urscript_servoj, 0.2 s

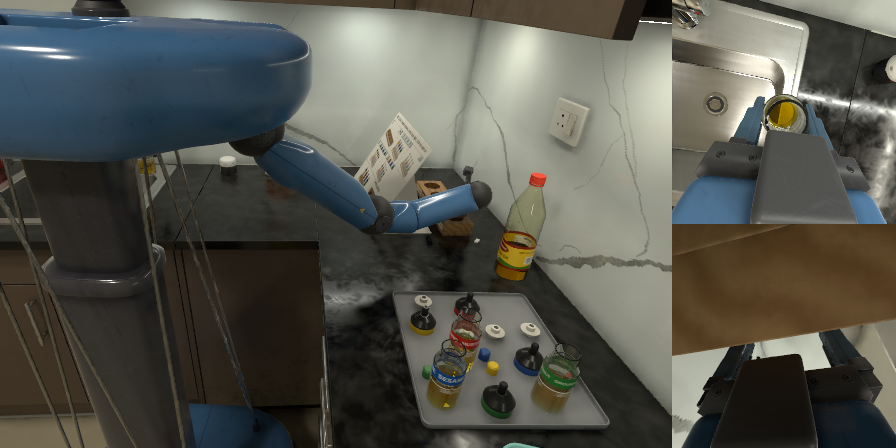R joints 65 44 54 53 -78 108, 520 -738 45, 83 8 -55, -9 100 1, 94. L joints 6 32 105 0 -107 0, 656 276 128, 50 5 -87, 11 -99 0, 53. Torso joints 597. Base. Camera -675 -368 616, 88 -1 -48, 1 -100 5
servoj([1.1305, 0.7641, 0.9381, 0.9304, -1.3639, 1.8834]) # right
rq_move(0) # right
servoj([0.1044, 0.5614, 1.8356, -0.0011, -1.8732, 0.0001]) # left
rq_move(110) # left
set_torso([0.597])
set_base([0.000, 0.000, 0.0000])

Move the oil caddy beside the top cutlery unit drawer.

servoj([1.0873, 0.8065, 0.8656, 0.9056, -1.3184, 1.8912]) # right
servoj([0.1042, 0.5616, 1.8372, -0.0011, -1.8744, 0.0002]) # left
rq_move(126) # left
set_base([0.000, 0.000, -0.0007])
